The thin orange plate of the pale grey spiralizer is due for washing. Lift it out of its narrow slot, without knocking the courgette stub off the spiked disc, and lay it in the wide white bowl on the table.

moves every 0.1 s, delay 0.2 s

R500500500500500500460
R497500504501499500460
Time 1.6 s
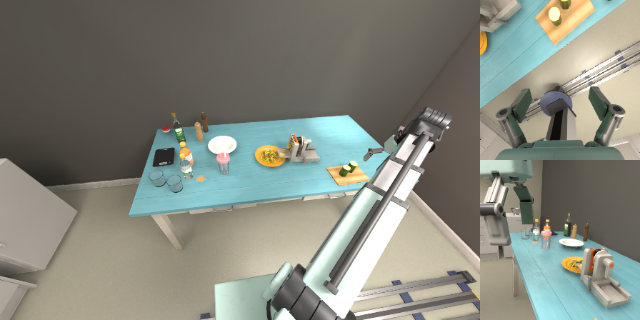C545 R641631373495599514590510458096e627583348

R493501510503498500460
R486503520505496499460
R479504529508494498460
R471505540510492498470
R463506550513490497500
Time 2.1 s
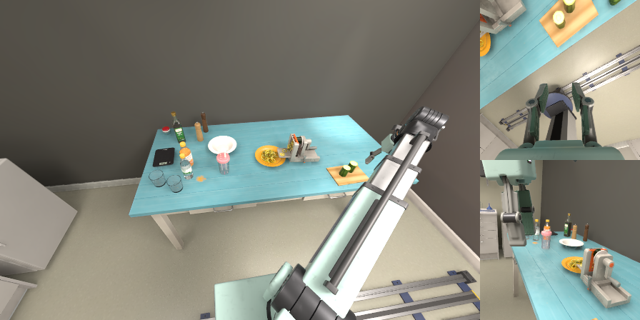C545 R638632377495598518591511461030e624584350

R459507556515490496500
R456508560516489496500
R455508561516489495500
R455508561517488495500
R455507561517489494500
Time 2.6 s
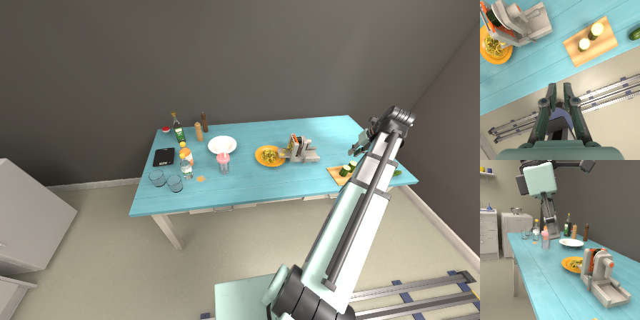C545 R625634395497594533596512474013e614587357

R455507561517489494500
R455507561516489493500
R456507560516489493500
R460506554515491493500
R465506546513492494500
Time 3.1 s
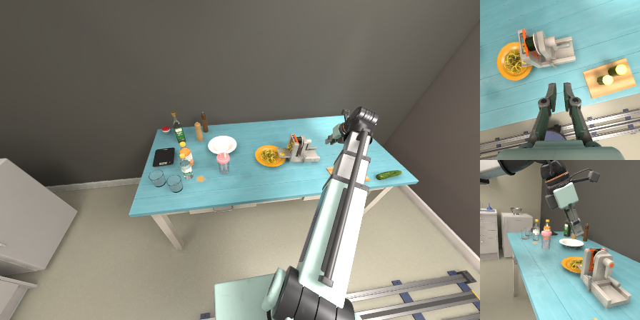C545 R608637419498586551599508491013e599594367

R473504537510494495500
R479503528508495496500
R486502520
R492501511
hold
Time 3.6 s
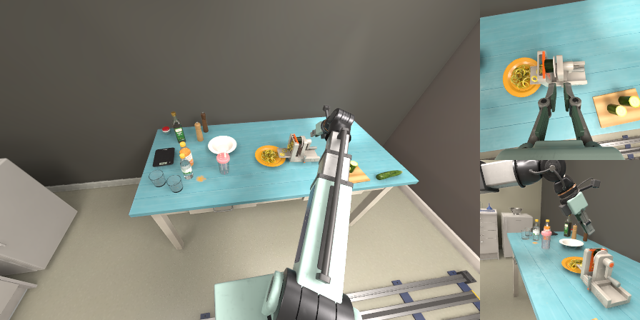C545 R596639435499578563600501501013e588600376

hold
hold
R499501501
R496503505
R492506510
R485512521
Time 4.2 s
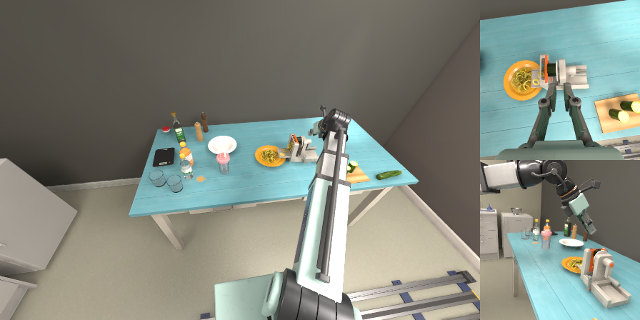C545 R595639437499577564600500502013e586601378

R478519529
R476524532
R477527530
R483524522
R488520515501499500500
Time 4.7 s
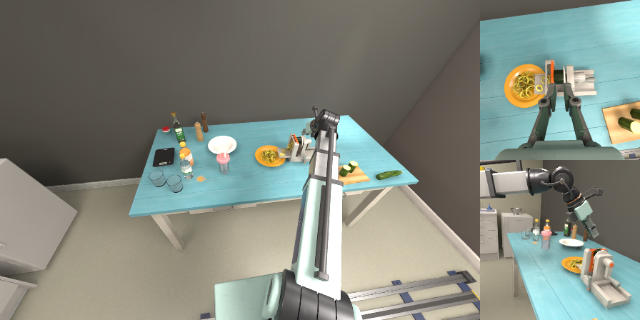C545 R588645446499577564600500502013e582605385

R494513508
hold
R499503501500500500500
hold
hold
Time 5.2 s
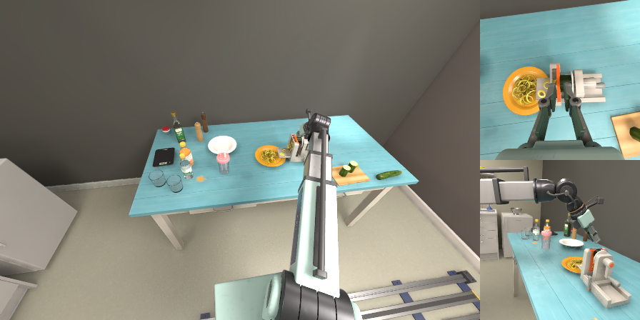C545 R585652450498576565600500503013e578611390

hold
R499508501
R499515502
R499519502
R499518501
R500516500
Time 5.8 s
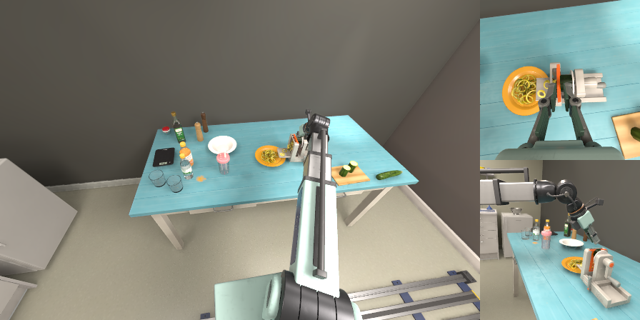C545 R585653451498576565600500502013e578612390

R500514500
R500511500
R500509500
R500506500
R500504500500500500487
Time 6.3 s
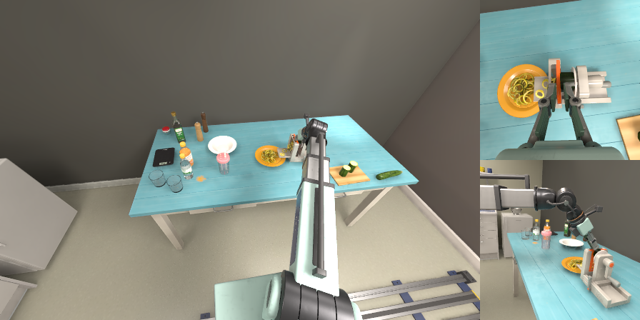C545 R584659451498576565600500502013e578618390

R498502500
R497502500
R497501500
hold
hold
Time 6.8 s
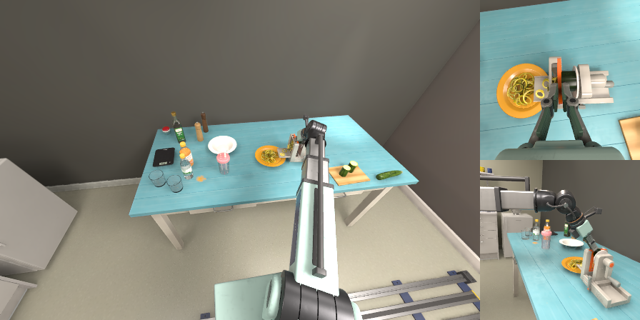C545 R584661451498576565600500502006e577619390

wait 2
R500497500
R500494500
R500490500
R500486500
R500480500
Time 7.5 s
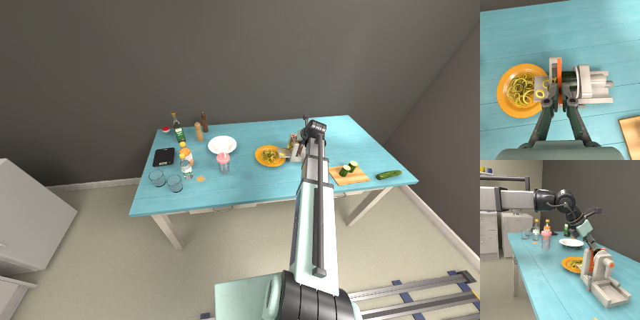C545 R584660451498576565600500502006e577619390

R500473500
R500461500
R500452499
R500445499
R499441499
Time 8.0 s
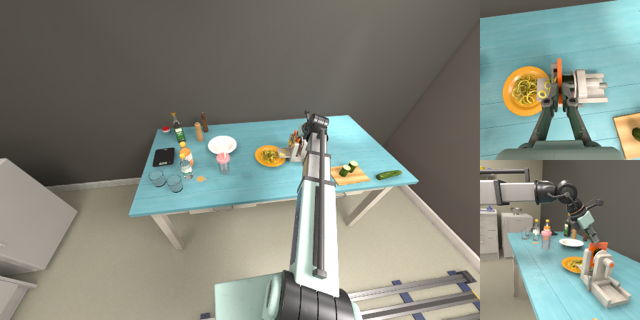C545 R584651451498576564600500502006e577612390

R499438500
R496437500500499501500
R488441503500498503500
R477448506499496506500
R460466513498494510500
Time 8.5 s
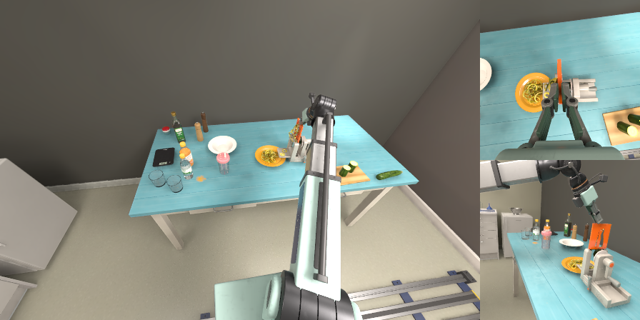C545 R583627451497576564600501503005e577590391

R446483518497492514500
R437499522495491516500
R431511524494490517500
R430517524494489518500
R438517520495491516500
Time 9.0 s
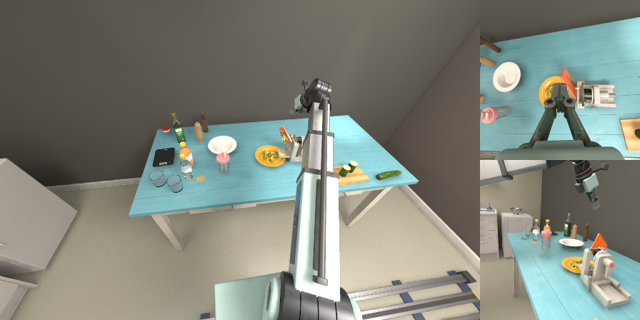C545 R566619457481577561598515511000e572582398

R459512513497494511500
hold
hold
hold
hold
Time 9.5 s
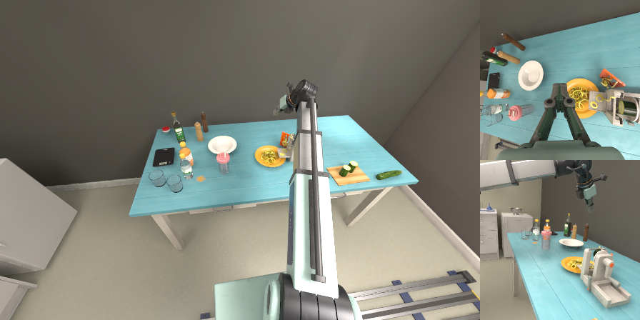C545 R548624463464576554593531518000e564587408

hold
hold
hold
hold
hold
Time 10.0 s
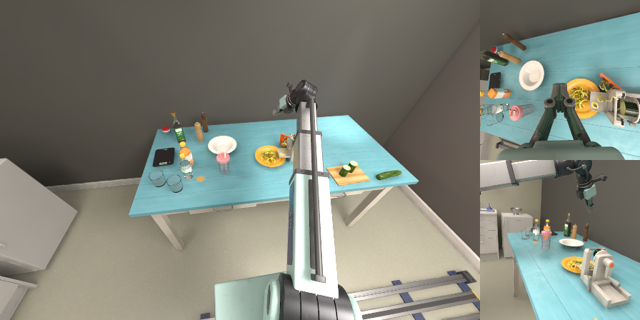C545 R548624463463576554593532519000e564587409

hold
hold
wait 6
R503503502500498497530
R506507504500496494500
R512514508500491490500
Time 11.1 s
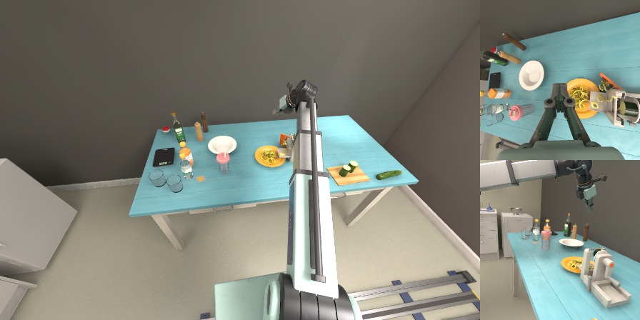C545 R548624463463576554593532519000e564587409

R517520511500488486500
R521525514499485483500
R522527515499483481500
R523527515499482481500
R523528515498481481500
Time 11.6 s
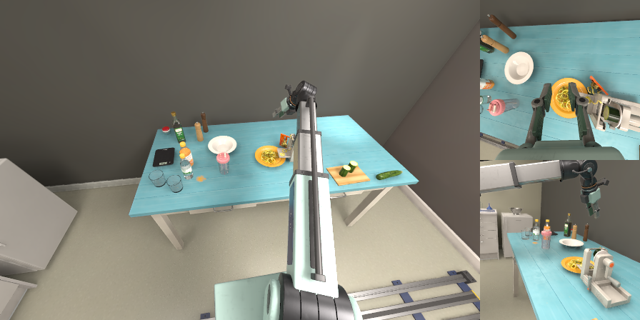C545 R554631467470582549593515533030e567590416

R524528515498480482500
R523529516497480482500
R523531515497480483500
R523534515496480483500
R522538515496480484500
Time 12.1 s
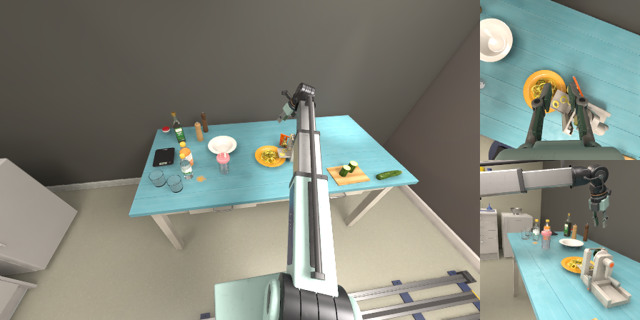C545 R562641472478589540584496554030e569594424

R520540514496481485500
R517543512496484488500
R513542509497487490500
R509535507498491493500
R506526504499494495500
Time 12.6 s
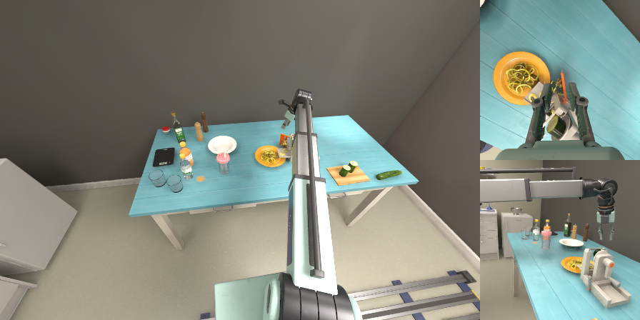C545 R570656478487594531566485573030e572604435

R503515502
R502508501499498499500
hold
hold
R500500500500500500500
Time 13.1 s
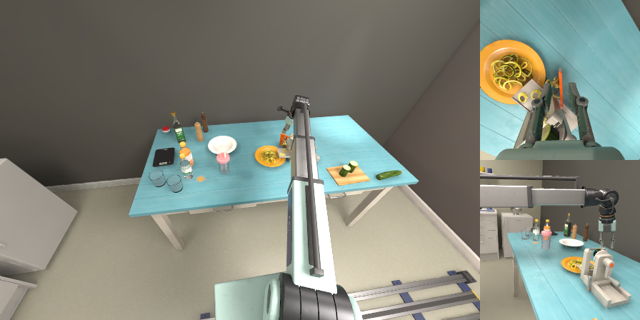C545 R572664479490595529560483578030e573612438

hold
R500501500
R500504501499500500500
R500509503499500501500
R501515503
R502519504499500501500
R502521503
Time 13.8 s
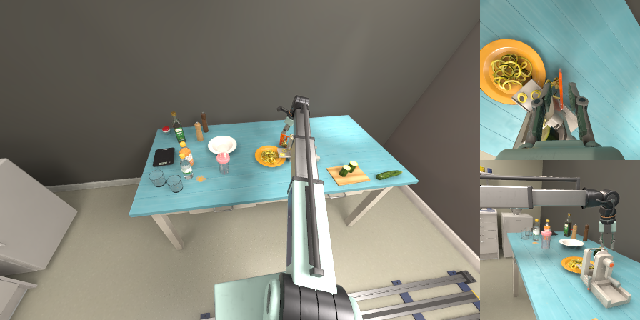C545 R572666480489595528560484578030e573614439

R502521503
R502518502
R501514501
R501510501
R500507501
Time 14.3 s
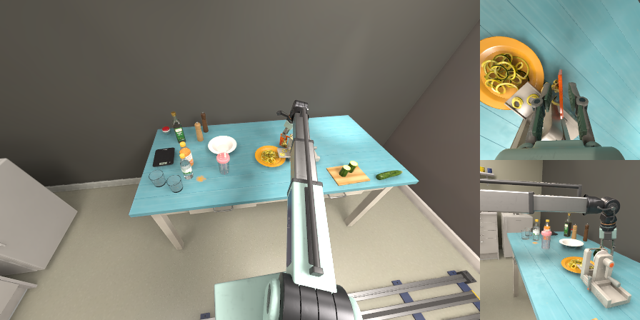C545 R573673481488596527560485578030e574619441

hold
hold
hold
R500500500500500500470
hold
R501500500
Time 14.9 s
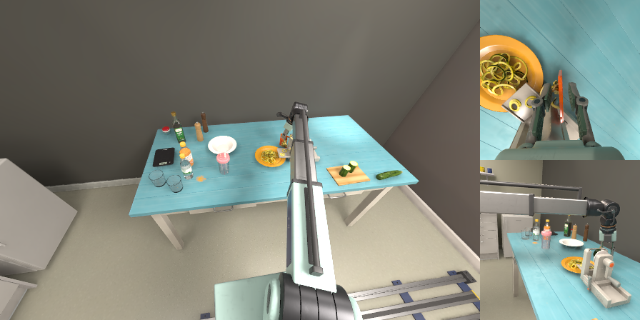C545 R573675481489596527560485578030e574622441

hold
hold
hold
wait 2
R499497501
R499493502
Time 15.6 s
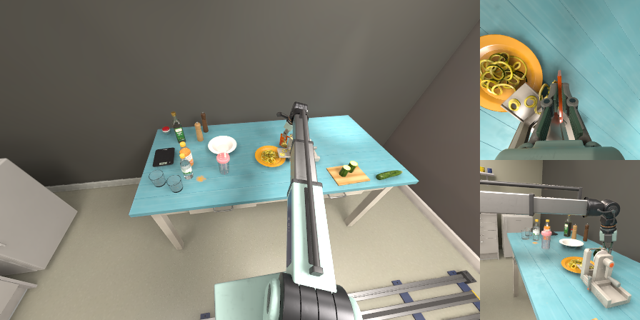C545 R573675481489595527560485579006e574622441

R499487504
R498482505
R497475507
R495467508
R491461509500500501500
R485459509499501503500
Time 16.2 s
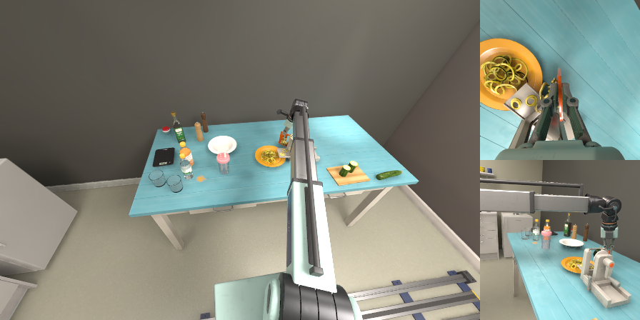C545 R572671482488596527560485578007e574618442

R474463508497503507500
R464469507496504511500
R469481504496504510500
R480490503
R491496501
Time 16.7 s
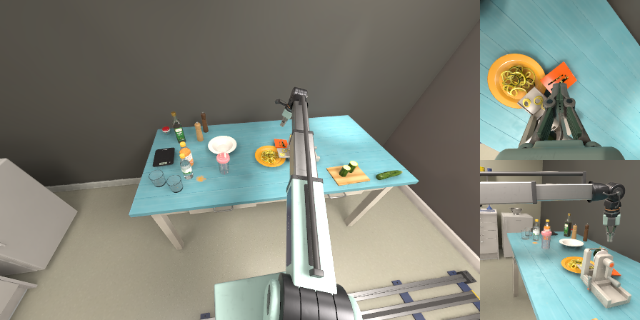C545 R566656486484595526563490577000e570605447

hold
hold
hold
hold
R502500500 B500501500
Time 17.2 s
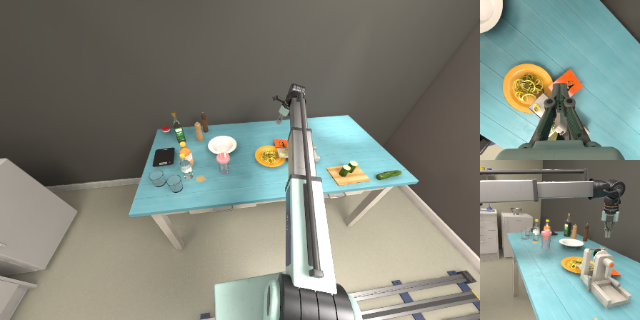C545 R561654486479595524565495576000e568603448

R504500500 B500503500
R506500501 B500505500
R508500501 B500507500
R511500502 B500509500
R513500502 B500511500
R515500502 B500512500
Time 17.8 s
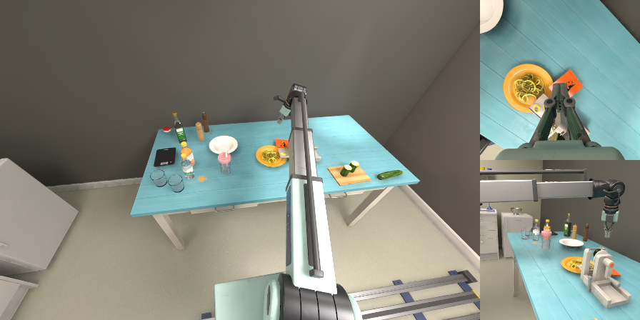C545 R562654486479595524565495576000e570603448

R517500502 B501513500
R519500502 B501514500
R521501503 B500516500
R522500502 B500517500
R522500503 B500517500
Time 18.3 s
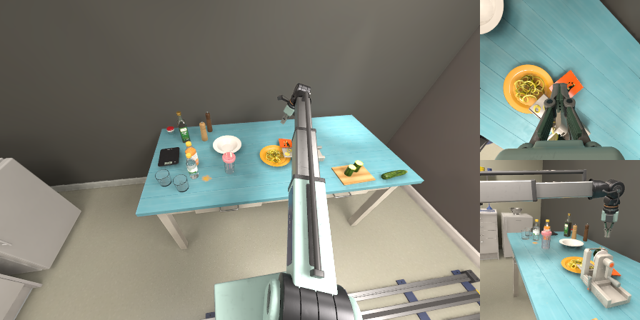C544 R570653488479595524564495577000e577602450

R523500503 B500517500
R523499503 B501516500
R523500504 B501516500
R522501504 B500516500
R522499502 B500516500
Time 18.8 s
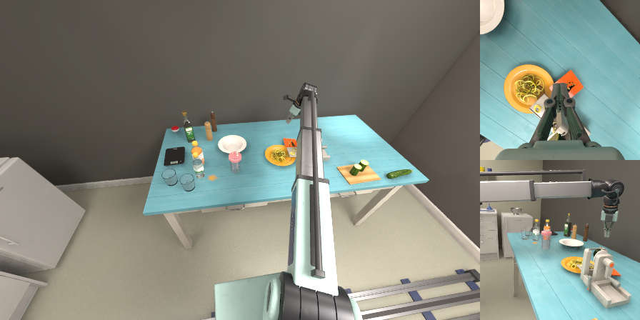C545 R578654488479595524564495577000e585603450

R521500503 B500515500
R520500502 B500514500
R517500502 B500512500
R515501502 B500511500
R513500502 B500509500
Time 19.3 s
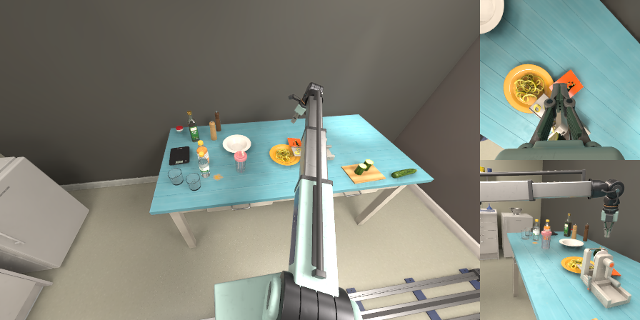C545 R587651489479595524565495576000e592600452

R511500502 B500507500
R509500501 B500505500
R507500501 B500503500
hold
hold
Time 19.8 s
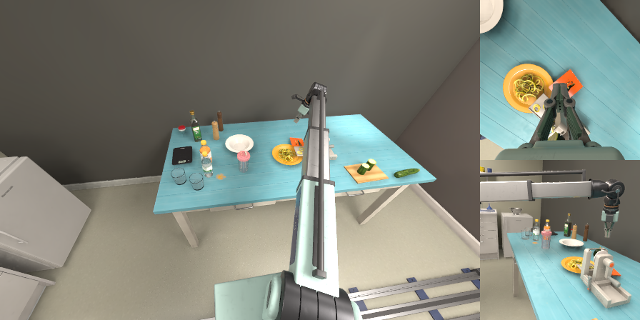C545 R590652490479595524564495577000e595601453

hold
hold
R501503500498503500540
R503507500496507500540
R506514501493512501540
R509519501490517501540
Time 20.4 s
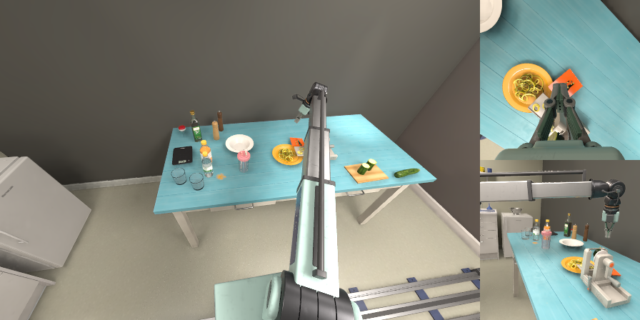C545 R591653490479595523565496576000e596601453

R511522502488521501540
R511524502488523500540
R511525502488524500540
R511525502488524499519
R512525501487524499500
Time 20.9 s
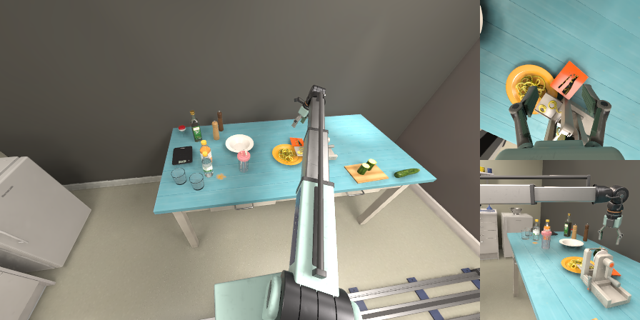C545 R595660491483597515581505558086e598606457

R512524502488524498500
R512526501488524497500
R511528501489524497500
R510531501489524496500
R509534500489524496500
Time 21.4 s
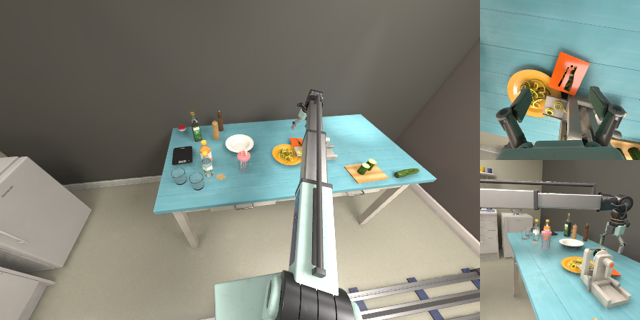C545 R599670491488599504595511528096e599614464

R507538499490522496500
R505539499492519496500
R503533499494513497500
R501526499496508498500
R500516499498504499500
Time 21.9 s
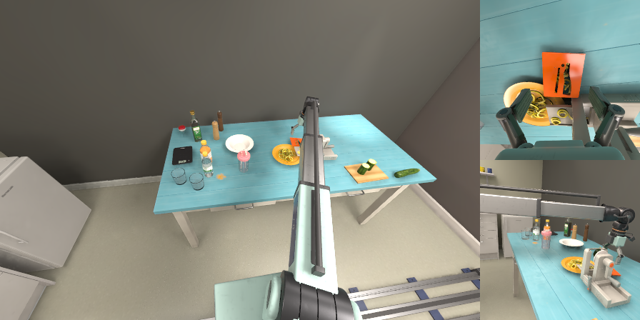C545 R602684491493600493600507497096e600628471

hold
hold
hold
hold
R500505500501501500500
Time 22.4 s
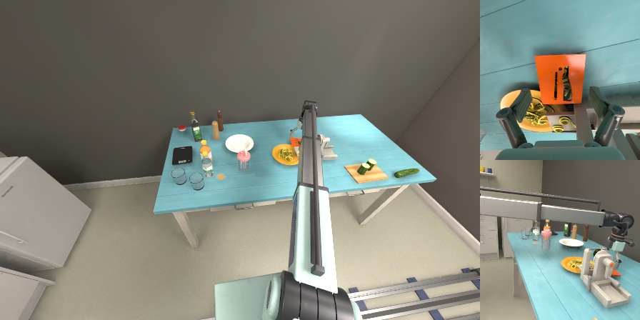C545 R602688491493599492600506493096e599631471

R501510501501501501500
R501515501
R501517501
R500517500501500500500
R499516500
R499514500
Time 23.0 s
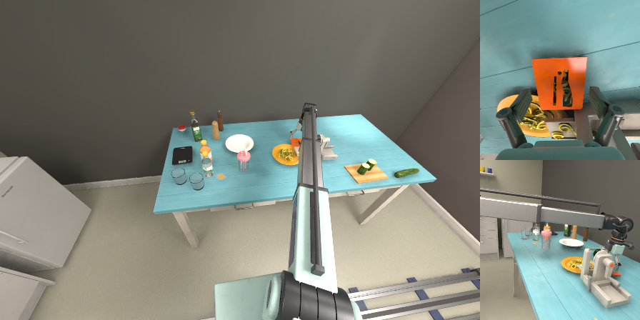C545 R602693491492599493599507492096e600634471

R499512500
R499509500
R499506499
hold
R500502499
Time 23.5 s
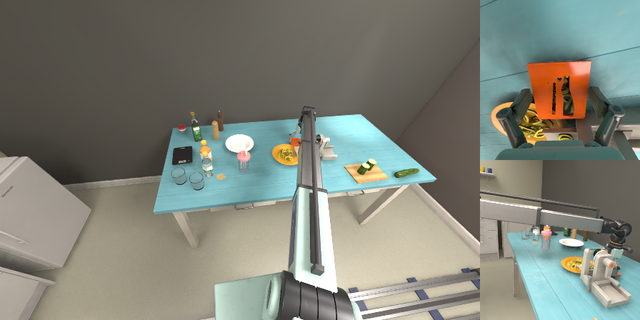C545 R602697491493600494599507492096e599639471

R500501500500500500482
hold
hold
hold
hold
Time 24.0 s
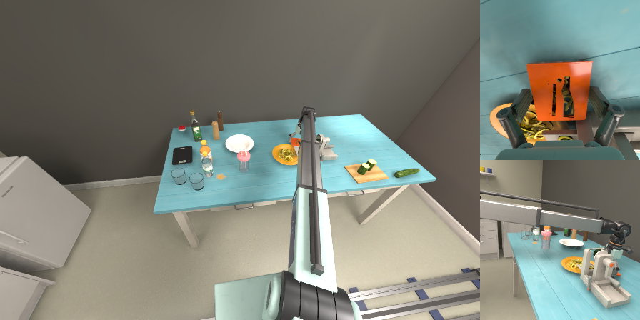C545 R602698491493600494599507492091e599640470

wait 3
R500497501
R500493501
R500489502
R499484503
R498478504
R497471505
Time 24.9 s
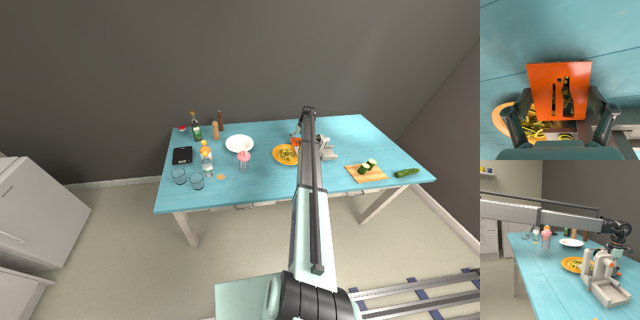C545 R602697491493600494599507492091e599639471

R495464506500499500500
R492460506
R485462505501497501500
R476466503502496501500
R464473501504494501500
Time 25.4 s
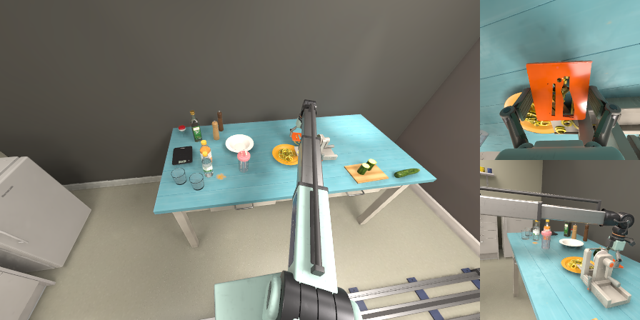C545 R601686493493600494600507493091e598629473

R453481499505492501500
R444487497505490501500
R438493495506489501500
R435496494506489501500
R434498494506489501500
